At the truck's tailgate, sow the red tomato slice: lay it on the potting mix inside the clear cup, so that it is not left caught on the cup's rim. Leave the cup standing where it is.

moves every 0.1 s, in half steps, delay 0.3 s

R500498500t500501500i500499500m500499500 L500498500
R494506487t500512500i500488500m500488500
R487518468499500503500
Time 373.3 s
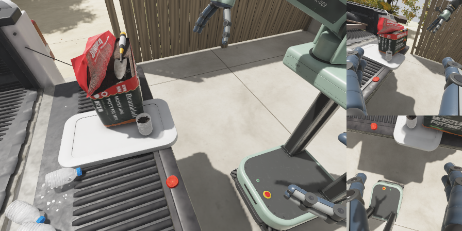C547 R529578421467590471447508585126t500425646i512574647m488574647e572535436 L559578291442507581580485558126t500575645i512426647m488426647e610574261

R478534441500500504500t500510499i500490499m500490499
R467546417501500509500t500507499i500490499m500490499
R462556401501502509500t500506500i500489500m500489500
R458560394502502511500t500506500i500488500m500488500
R459562391499502510500t500506500i500488500m500488500
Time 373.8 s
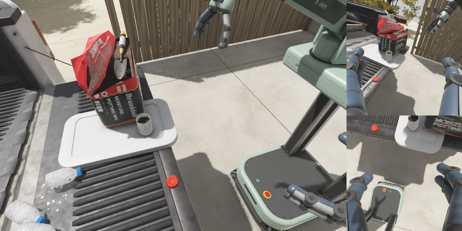C547 R526583413466589471447507584103t500439645i512559647m488559647e570538430 L559578291442507581580485558126t500575645i512426647m488426647e610574261

R457564393500500512500t500507500i500488500m500488500
R458566394500500512500t500508500i500488500m500488500
R458566394500502512500t500509500i500488500m500488500
R458568394500502512500t500509500i500488500m500488500
R458568394500502512500t500509500i500488500m500488500
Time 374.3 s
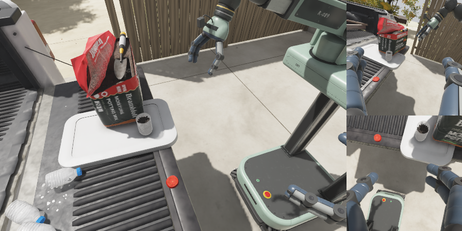C547 R518595392459587472447502585075t500449646i512541647m488541647e566549413 L559578291442507581580485558126t500575645i512426647m488426647e610574261

R459570396501500513500t500509500i500488500m500488500
R459570396500500514500t500511500i500495500m500495500
R460574398500500514500t500512500i500495500m500495500
R458574399500502514500t500512500i500496500m500496500
R460578400500502514500t500506500i500499500m500499500
